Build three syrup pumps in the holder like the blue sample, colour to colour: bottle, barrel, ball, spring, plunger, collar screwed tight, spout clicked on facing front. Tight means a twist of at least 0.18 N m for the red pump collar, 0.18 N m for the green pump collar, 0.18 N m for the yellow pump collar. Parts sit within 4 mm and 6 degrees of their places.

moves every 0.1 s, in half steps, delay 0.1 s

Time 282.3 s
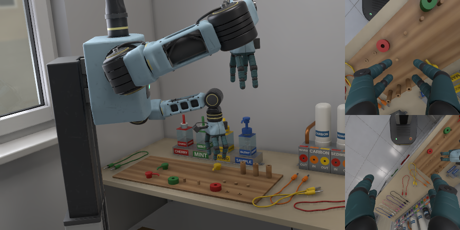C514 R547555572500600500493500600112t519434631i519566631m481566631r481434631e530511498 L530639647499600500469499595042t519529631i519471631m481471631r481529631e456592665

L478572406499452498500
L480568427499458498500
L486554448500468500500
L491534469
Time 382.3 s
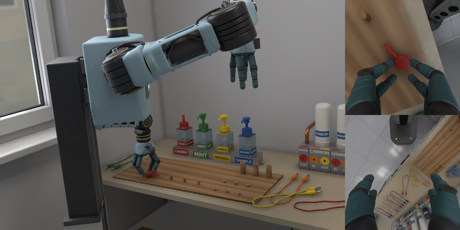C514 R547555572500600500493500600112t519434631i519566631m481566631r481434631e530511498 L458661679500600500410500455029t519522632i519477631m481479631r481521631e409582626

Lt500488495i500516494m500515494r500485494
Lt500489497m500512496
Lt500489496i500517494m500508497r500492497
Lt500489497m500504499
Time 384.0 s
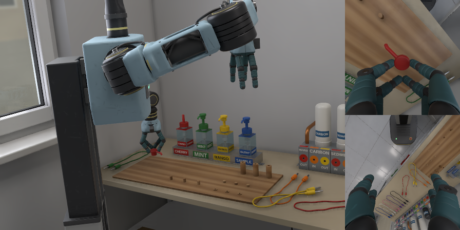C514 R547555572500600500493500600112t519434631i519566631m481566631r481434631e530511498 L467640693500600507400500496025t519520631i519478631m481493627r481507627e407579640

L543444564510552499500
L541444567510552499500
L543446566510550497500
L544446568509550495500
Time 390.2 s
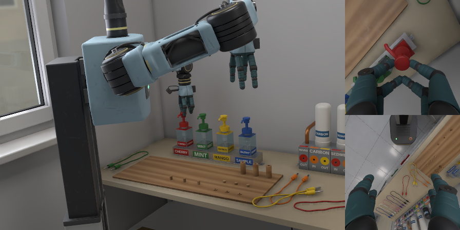C514 R547555571500600500493500600112t519434631i519566631m481566631r481434631e530511498 L507618749501600501480499598023t519519630i519480630m481495626r481504625e454548696

hold
L496526501
L496512501
L496496501
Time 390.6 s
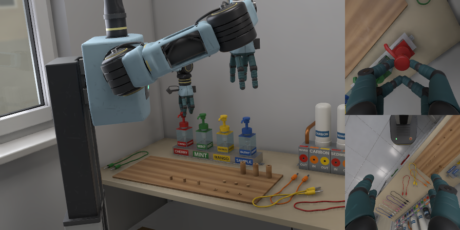C514 R547555571500600500493500600112t519434631i519566631m481566631r481434631e530511498 L507618749500600501481499598023t518518629i519479630m481495626r481504625e455548696

L499486502
L498482501
L498482499
hold
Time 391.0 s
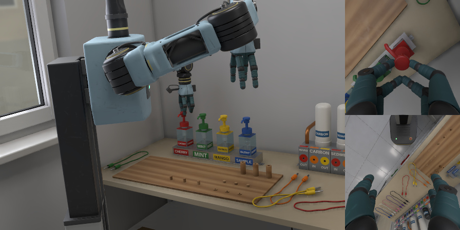C514 R548556573500600499493501600112t519434631i519566631m481566631r481434631e530511498 L507617750501600500480500598023t518518629i519479630m481495626r481504625e454548696

L496488493
hold
hold
hold
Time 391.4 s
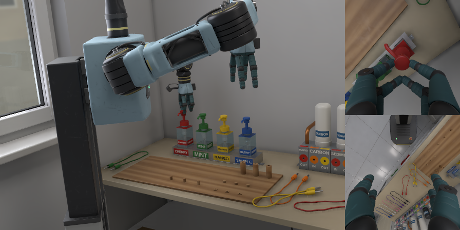C514 R547555572500600500493500600112t519434631i519566631m481566631r481434631e530511498 L507616750501600500480500598023t518518629i519479630m481495626r481504625e453548696

hold
hold
hold
L496504495
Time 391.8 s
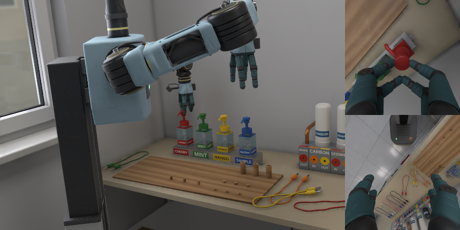C514 R547555572500600500493500600112t519434631i519566631m481566631r481434631e530511498 L507616750501600500480500598023t518518629i519479630m481495626r481504625e453548696

L496510495t500470484i500544471m500529477r500471477
L497510497t500489496i500518494m500511494r500489494e504496499
L497504497t500501500i500499500m500499500r500501500e504496501
Lt500503500i500497500m500497500r500503500e502494501
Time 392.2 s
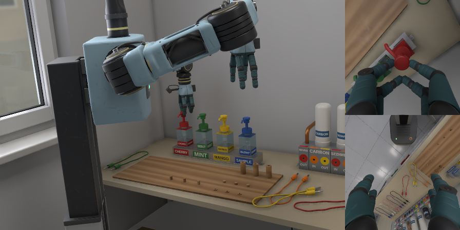C514 R547555572500600500493500600112t519434631i519566631m481566631r481434631e530511498 L507618750501600500480500598024t518519629i519478631m481495626r481505626e453548696

Lt500505500i500496499m500496500r500504500
Lt500512501i500491500m500483503r500517503
Lt500511501i500491500m500481504r500519504
Lt500506501i500496500m500483504r500518504
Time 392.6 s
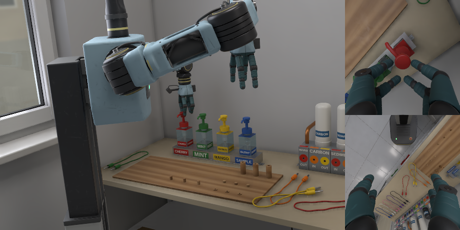C514 R547555572500600500493500600112t519434631i519566631m481566631r481434631e530511498 L507618750501600500480500598039t518527630i519472631m481486628r481514628e453547696

Lm500489502r500511502
Lm500494501r500507501
L496494495t500505500i500495500m500490500r500510500
L492470488t500507500i500493500m500490500r500510500
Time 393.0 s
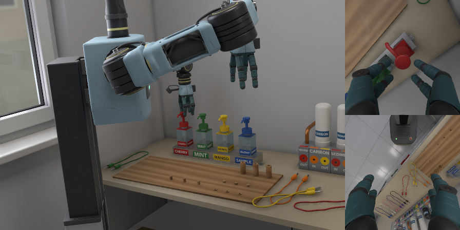C514 R547555572500600500493500600112t519434631i519566631m481566631r481434631e530511498 L507618750501600500480500598045t518531631i519469631m481472631r481528630e453547696

L487442479
L470424455t500504500
L453418435501500502500
L440424426
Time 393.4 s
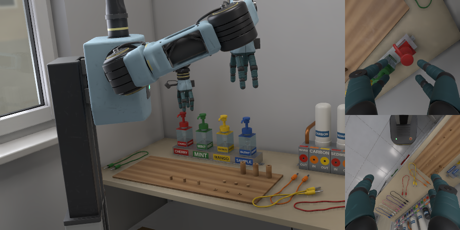C514 R547555572500600500493500600112t519434631i519566631m481566631r481434631e530511498 L505610746501600500481500598058t518538631i519463631m481463631r481537630e449549695

L442436432
L458460452
L477480472
L490492488
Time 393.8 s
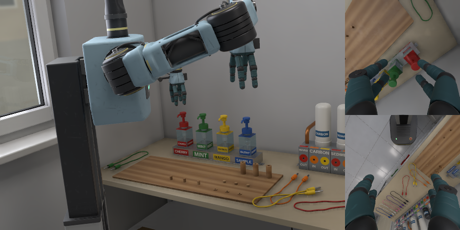C514 R547555572500600500493500600112t519434631i519566631m481566631r481434631e530511498 L497601736501600501480499598059t518538631i519462631m481463631r481537630e437556690

hold
L497498497
hold
hold
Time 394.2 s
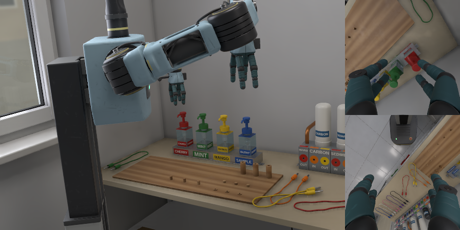C514 R547556572500600500493500600112t519434631i519566631m481566631r481434631e530511498 L497600736500600500480500598059t518538631i519462631m481463631r481537630e436557690

hold
hold
hold
hold
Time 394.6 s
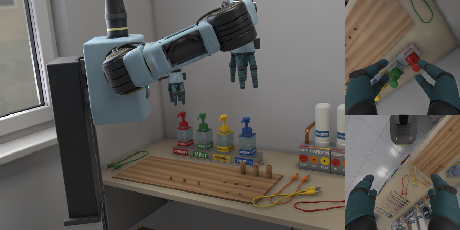C514 R547555572500600500493500600112t519434631i519566631m481566631r481434631e530511498 L497600736500600500480500598059t518538631i519462631m481463631r481537630e436557690

hold
hold
hold
hold
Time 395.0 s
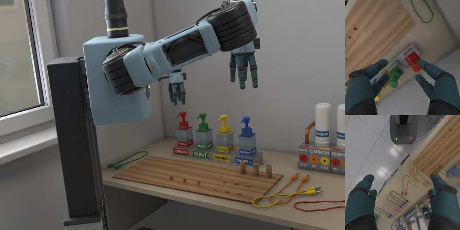C514 R547555572500600500493500600112t519434631i519566631m481566631r481434631e530511498 L497600736500600500480500598059t518538631i519462631m481463631r481537630e436557690

done
